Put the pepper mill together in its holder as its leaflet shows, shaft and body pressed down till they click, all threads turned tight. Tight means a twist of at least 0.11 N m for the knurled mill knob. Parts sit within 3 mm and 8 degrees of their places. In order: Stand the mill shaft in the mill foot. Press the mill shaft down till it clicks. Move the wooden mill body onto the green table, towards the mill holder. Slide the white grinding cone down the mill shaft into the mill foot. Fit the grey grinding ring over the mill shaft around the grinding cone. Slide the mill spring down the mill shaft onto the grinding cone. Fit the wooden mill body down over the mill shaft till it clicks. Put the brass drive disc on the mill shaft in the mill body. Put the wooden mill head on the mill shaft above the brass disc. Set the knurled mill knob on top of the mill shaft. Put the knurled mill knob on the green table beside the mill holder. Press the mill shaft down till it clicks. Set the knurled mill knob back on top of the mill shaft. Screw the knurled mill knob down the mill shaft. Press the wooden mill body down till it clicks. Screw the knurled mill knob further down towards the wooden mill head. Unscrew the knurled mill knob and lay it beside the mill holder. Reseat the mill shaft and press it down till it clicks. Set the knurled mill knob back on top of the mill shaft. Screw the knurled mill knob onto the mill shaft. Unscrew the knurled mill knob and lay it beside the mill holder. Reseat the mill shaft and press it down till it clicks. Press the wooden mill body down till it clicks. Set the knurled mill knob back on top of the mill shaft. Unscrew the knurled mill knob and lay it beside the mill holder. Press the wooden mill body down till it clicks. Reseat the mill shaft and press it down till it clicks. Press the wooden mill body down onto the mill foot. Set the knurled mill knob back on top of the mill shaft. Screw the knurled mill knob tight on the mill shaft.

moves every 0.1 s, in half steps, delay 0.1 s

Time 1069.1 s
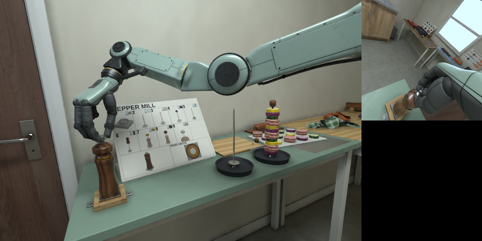C511 R440530372499600500440499420014t521539648i532572650m508571649r487552568e531495367

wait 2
Rt502523492i497488496m499487495
Rt501508498i499496499m500496498
Rt500499500i500501500m500501500
hold
Rm500501500
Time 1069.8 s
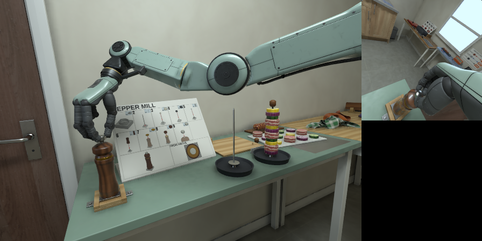C511 R440530372500600500440500420017t521537648i532574650m508572650r487552568e531495367

Rt500500499i500501500
Rt500498500i500503500m500503500
Rt500493500i499507500m500509500r500498503
Rt499491501i499508500m500512500r500499506
Rt499494501i499505500m500508500r500499506
Rt499499501m500502500r500499507
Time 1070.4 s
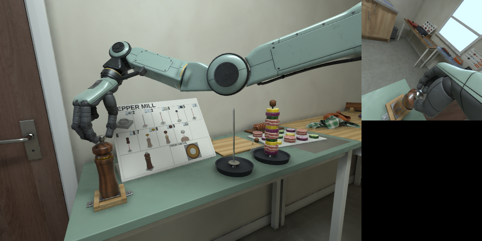C511 R440530372500600500440500420034t520529648i531582650m508583650r487551572e531495367

Rr500498505
Rr500498505
hold
hold
R500498500500518500500
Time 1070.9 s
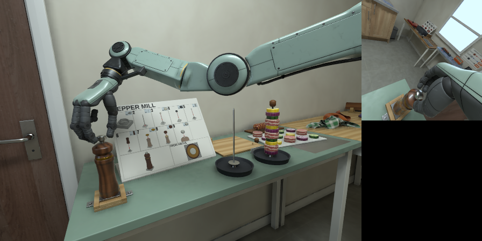C511 R440530372500600500440500420034t520529649i531583650m508583650r487548579e531495367

R500498500500538500500
R502502499500546500500
R502502499500554500500
R502500499500562500500
R502500499502566499500
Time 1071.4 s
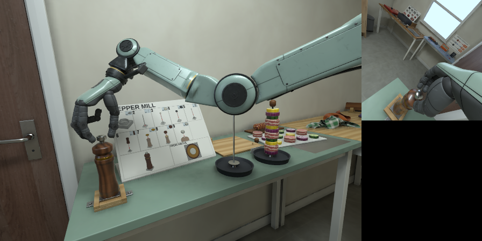C511 R440530372500600500416500446034t520529649i531583650m508583650r487548580e535509364

R500500500502572499500
R500500500500578500500
R500500497500580500500
R500500497502582499500
R500500497503586497500
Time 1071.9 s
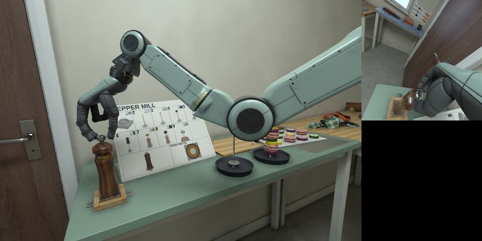C511 R441530372499600499403500522034t520529649i531583650m508583650r487548580e539523350

R500500497503586497500
R499498498502586499500
R499498498502584499500
R500500497503578497500
R500500497503570497500
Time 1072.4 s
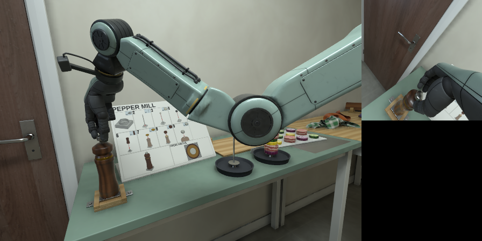C511 R441530372499600499450501587034t520529649i531583650m508583650r487548580e532515339

R499500498503564497500
R499498498500560497500
R500498500500552497500
R500498500502544499500
R499498498500538500500
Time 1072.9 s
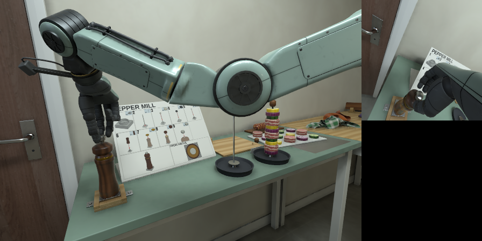C511 R440530372500600500505500600034t520529649i531583650m508583650r487548580e524497335

R500498497500524500500
hold
hold
hold
hold
R501502502
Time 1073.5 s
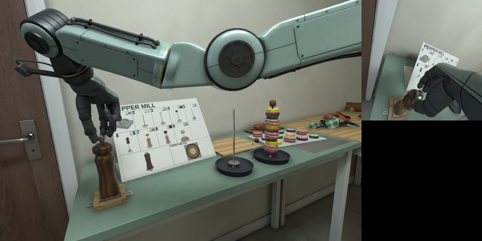C511 R440529371500600500520500598034t520529649i531583650m508583650r487548580e522491335

R501504502
hold
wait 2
Rt500504500i500496500m500497500
Rt500506500i500495500m500495500
Rt500506500i500495500
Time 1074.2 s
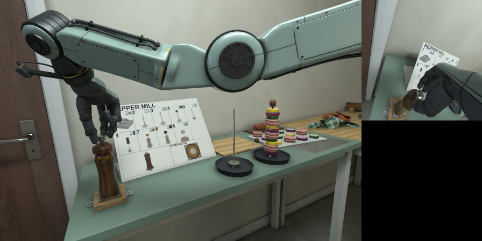C511 R441530371500600500520500598031t520531649i531581650m508581650r487548580e523492335

Rt500505500i500495500m500495500
Rt500505500i500495500m500495500
R500500500t500505500i500495500m500495500
Rt500500499i500499500m500495500
Rt500507498i499496499m500497499
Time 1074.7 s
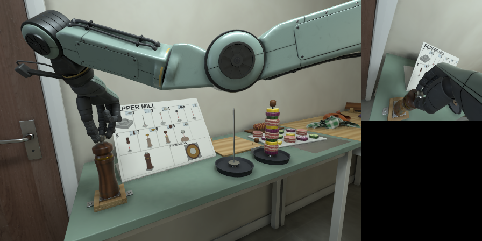C511 R440530371500600500520500598019t520537650i531574650m508574650r487548580e523492335

Rt502521493i498490497m499492496r500500497
Rt503533488i498485495m499488494r500500496
Rt502526491i498488496m499490495
R500500500i498487495m499490495r500500496
Rt503525491m499489495
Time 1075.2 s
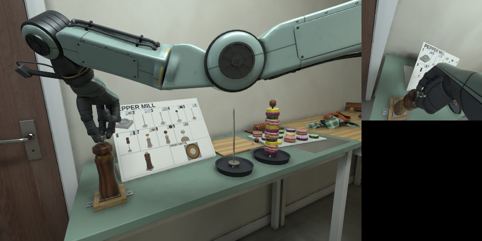C511 R440530371500600500520500598015t519539648i531574650m508573649r487548576e522492335

Rt503526490m500489495r500500497
Rt503527490i498486495r500501497
R500502500t503528490m500488495r500501497
R500508500r500501497
R500514500t504529489i497485495r500501497
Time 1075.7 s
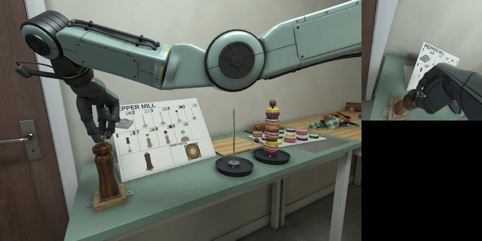C511 R440530371500600500520500598015t519539648i531573650m508573649r487549571e522492335

R500518500t504532487i497484494m499486494
R500520500499492498500t504534486i497483494m499485493r500501498
R500520500499476498500r500502499
R501518502499462498500i497482493
R501518502500454497500
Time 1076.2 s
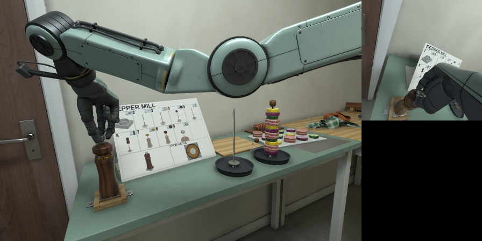C511 R440531371499600500508500600014t519540648i531573650m507573649r487551567e525501335

R501518502500446497500
R501518502499440498500
R500518500499434498500
R500518503500426500500
R500518503500420500500
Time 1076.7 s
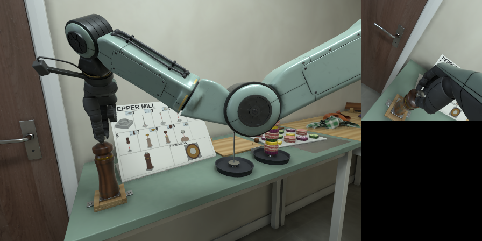C511 R441531371500600500460500591014t519540648i531573650m507573649r487552567e532515338

R501518502499418498500
R500518503499416498500
R498518504499416498500
R498518504499416498500
R498518504499416498500
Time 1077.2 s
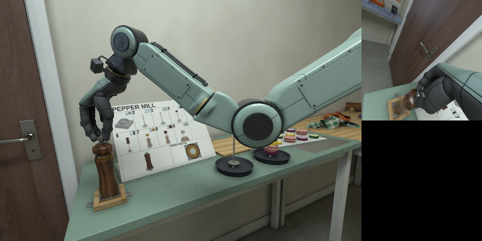C511 R441531371500600501404500528014t519540648i531573649m507573649r487552567e539522351

R498518504497416500500
R497518503497418500500
R495518504497424500500
R497518503497430500500
R497518503499434498500
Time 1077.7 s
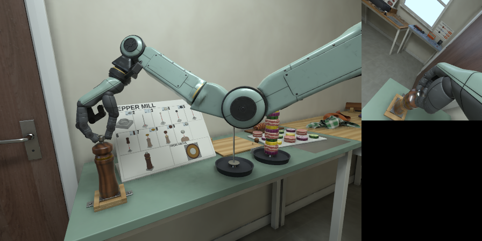C511 R441531372500600500411500454014t520540648i531573649m507573649r487552567e536510363

R497518503499442498500
R496518501497450500500
R498518501498466501500
R498518501500486500500
hold
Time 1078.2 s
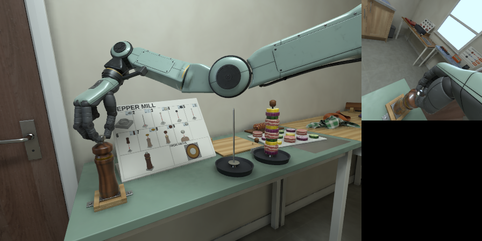C511 R441531372499600500438499421014t520540648i531573650m507573649r487552567e531496367

hold
R498514501
R496510501
R496506501
R498500501
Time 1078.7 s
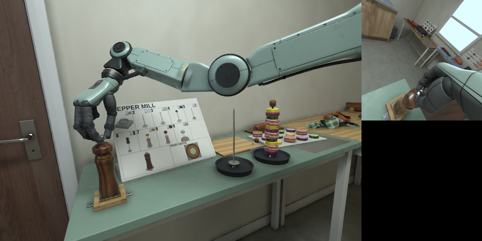C511 R440530372499600500439500420014t520540648i531573650m507573649r487552567e531495367

R498496501
R498492501
R500490500
R502490499
hold
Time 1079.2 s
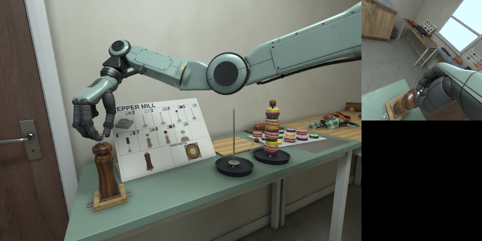C511 R440529372500600500439500420014t519540648i531573650m507573649r487552567e531494367

hold
hold
hold
hold
R500500497
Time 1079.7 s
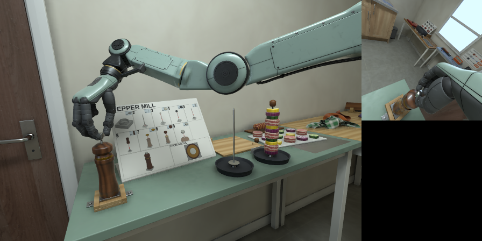C511 R440529372500600500439500420014t519540648i531573649m507573649r487552567e531494367

R502500496
R502500496
hold
hold
hold
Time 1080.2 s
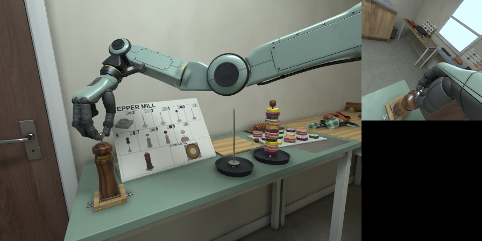C511 R440529371500600500439500420014t519540648i531573649m507573649r487552567e531495367

hold
R503498500
R504498502
R505498503
R504498502
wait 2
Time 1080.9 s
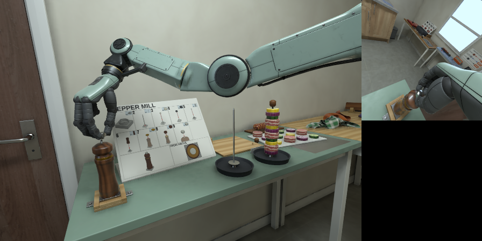C511 R441528372500600500439500420014t519540648i531573649m507573649r487552567e531496367

hold
R502484506500502500500
R506468513500506500500
R510462531500516500500
R515464545499524498500
R520464554499528498500
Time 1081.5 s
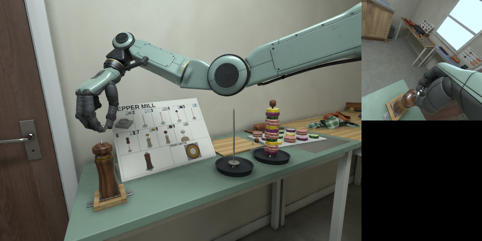C511 R442523375500600500434500424014t519540648i531573649m507573649r487552567e532496369

R524468559500532500500
R529490546500534500500
R533518530502534499500
R539546512502534499500
R543568500502534499500
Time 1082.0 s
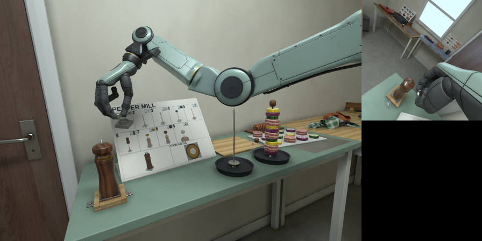C511 R450518388500600500415500448014t519540648i531573649m507573649r487552567e538505373

R543582492499532498500
R542588485499530498500
R541590481502526499500
R539590477502524499500
R539590477502524499500
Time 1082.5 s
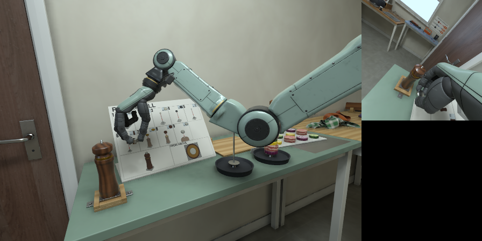C511 R463543385500600500402500478014t519540648i531573649m507573649r487552567e556536363

R539590477499524498500
R536584480499522498500
R530578482502518499500
R519568489502512499500
R510558494500506500500
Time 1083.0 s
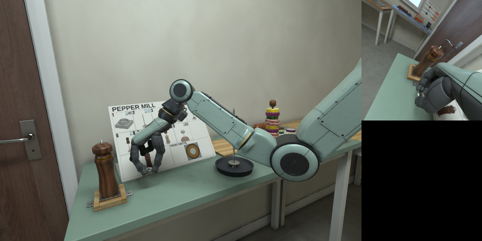C511 R472566380501600500400501499014t519540648i531573649m507573649r487552567e571551353

R503544497
R502532499
R500518500
R500510500
R500506500
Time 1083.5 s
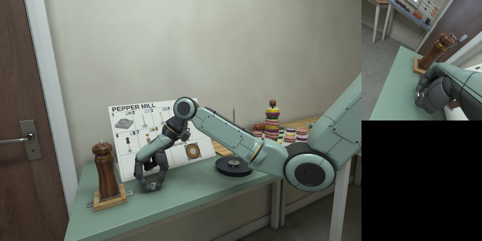C511 R473576379500600500400500500014t519540648i531573649m507573649r487552567e574554351

hold
hold
hold
hold
R500502500
hold
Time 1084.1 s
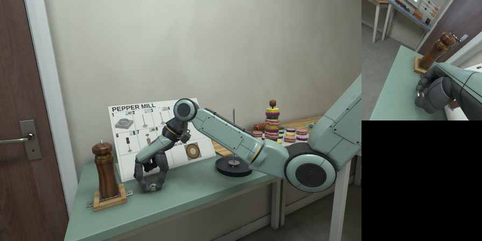C511 R473576379500600500400500500014t519540648i531573649m507573649r487552567e574554351

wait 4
R500500500
hold
hold
Rt502518494i498491497m500492497
Rt500501500i500499500m500499500
Rt500499500i500501500m500501500
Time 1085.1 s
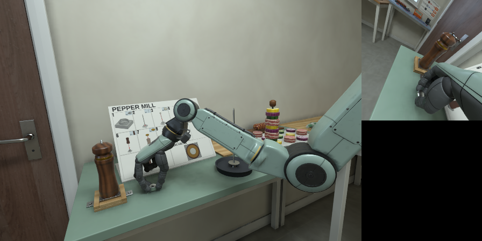C511 R473576379500600500400500500015t519540648i532573650m507573649r487552567e574554351

hold
Rt500500499i500501500m500501500
Ri500501500
Rt500496500i500505500m500505500r500500501
Rt500490500i499510500m500510500r500498505
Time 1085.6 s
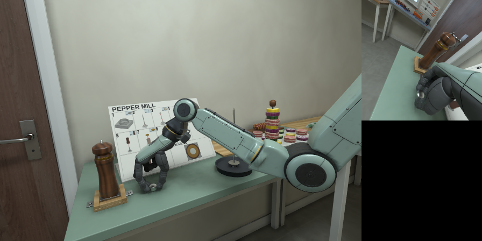C511 R473576379500600500400500500021t519537648i532576650m507576649r487552568e574554351

Rm501511500r500499506
Rt500494500i499504500m501505500r500499506
Rt500499500m501500500r500499506
Rr500498505
Rr500498504
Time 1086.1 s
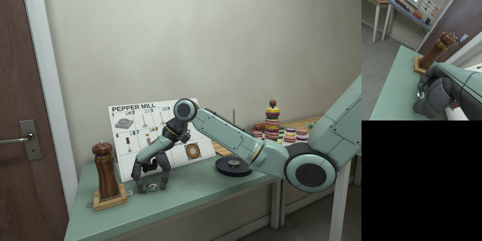C511 R473576379500600500400500500037t519528648i531584650m508584649r487549577e574554351

hold
Rr500500502
Rr500500501
hold
R500492500
R500478500
R501466502
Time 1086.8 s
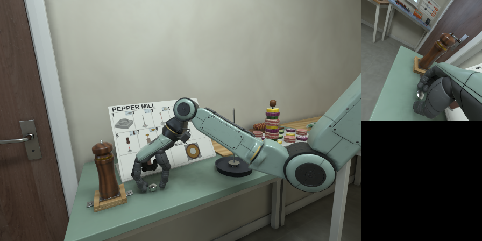C511 R473574379500600500400500500036t519528648i531584650m508584649r487548580e573553351

R504458502
R504456502
R503458500
R503468500
R503476500
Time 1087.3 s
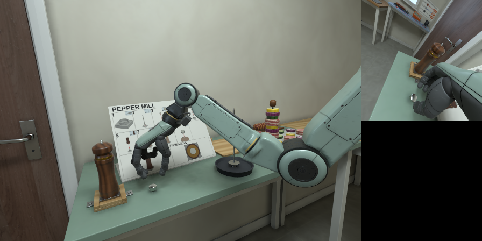C511 R474563380500600500400500500036t519528648i531584650m508584649r487548580e570551353

R503484500
hold
hold
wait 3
Rt501499501i500502501m500499500
Rt500490502i498512502m499490495
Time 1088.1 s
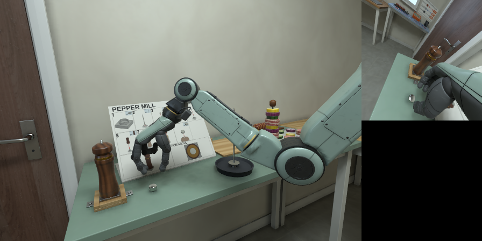C511 R474561380500600500400500500036t519528648i531584650m508584649r487548580e569550354

Rt500476502i496526502m498478475
Rt500469500i492534499m499470453
Rt500470498i493528497m501481451
Rt501480497i493516496m501494471
Rm501498489
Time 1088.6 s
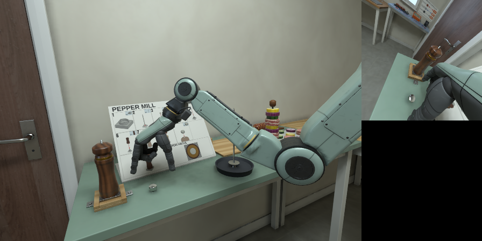C511 R474561380500600500400500500078t519491648i522623649m508553595r487548580e569550354

Rt500496499m500499494
hold
R497490505500498500500t500503501i500496501
R492474512500492500500t500507501i500493501
R486454520500484500500t500510501i500490501
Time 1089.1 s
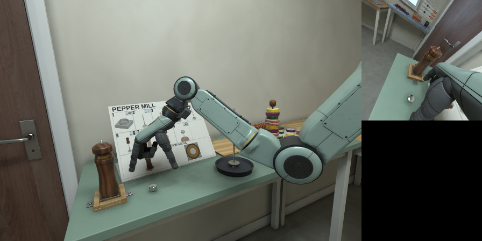C511 R473560380500600500400500499080t520488648i520622649m508552589r487548580e569550354

R479436528500480500500t500511500i500490500
R475426532500476500500t500510500i500490500
R470418533500470500500t500510500i500490500
R468416530500468500500t500510500i500490498
R467420526498468501500t500510496i500489492
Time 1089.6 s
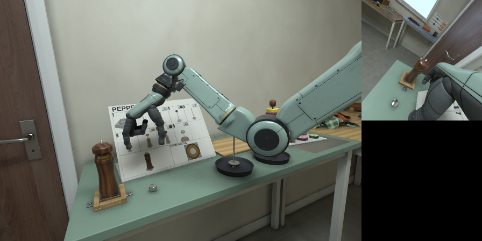C511 R466538389500600500404501472053t520506649i520604649m508552589r487548580e553532368

R463428518498468501500t500511489i500490487
R460436508500468500500t501510484i502491484
R457450492500466500500i502491488
R455466478500466500500t502506490i502491494
R452484462501468502500t501507495i501490499
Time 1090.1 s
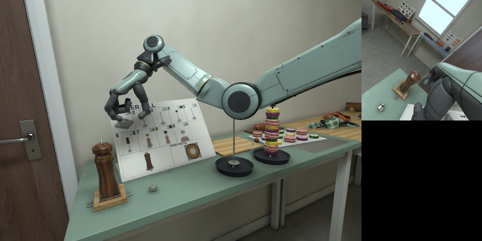C511 R454523389501600500418501443030t521521632i522587631m508552589r487548580e540508375

R448502445500468503500t501510497i501490500
R450514438498470501500t500510499i500495500
R454518440500472503500i501495500
R464526452500478503500t500505500
R477536470501486502500t500504500i500499500
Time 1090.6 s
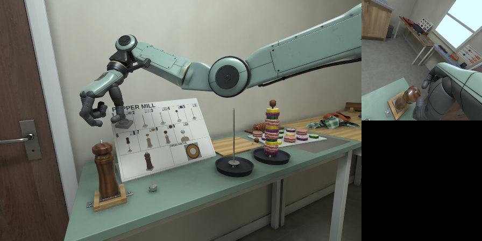C511 R442527374501600500437500422012t522534629i524577631m508552589r487548580e531495368

R487536485501492502500t501501498i501494497m500500499r500500499
R495528494t500498500i500499500m500500501r499500500
R499518498t500501500m500500501r500500501
Rt500501500i500499500m500500501r500500501
Rt501508497i501492497m500500497r500500497
